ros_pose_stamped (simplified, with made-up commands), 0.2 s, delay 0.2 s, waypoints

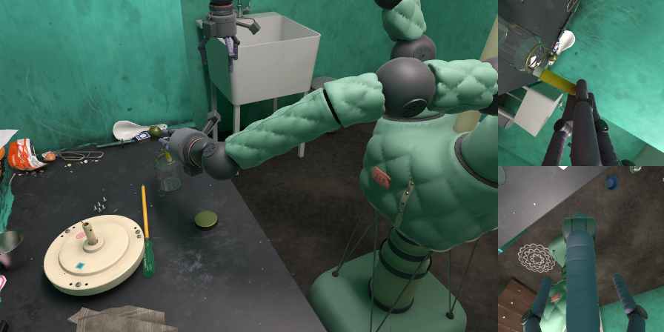R 506 -433 1068, 0 0 -100, 0 -100 0, 102. L 734 -238 987, 26 -93 -25, 83 9 55, 13. Camera 847 520 1452, -33 -73 -60, -91 41 0
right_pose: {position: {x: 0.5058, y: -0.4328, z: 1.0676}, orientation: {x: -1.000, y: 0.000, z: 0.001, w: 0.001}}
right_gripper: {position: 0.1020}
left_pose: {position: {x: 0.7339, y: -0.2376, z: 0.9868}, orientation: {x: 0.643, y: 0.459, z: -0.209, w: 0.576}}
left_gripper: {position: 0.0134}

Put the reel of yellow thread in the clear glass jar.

right_pose: {position: {x: 0.5057, y: -0.4326, z: 1.0677}, orientation: {x: -1.000, y: 0.000, z: 0.000, w: 0.001}}
left_pose: {position: {x: 0.7348, y: -0.2841, z: 0.9802}, orientation: {x: 0.560, y: 0.472, z: -0.230, w: 0.640}}
left_gripper: {position: 0.0000}
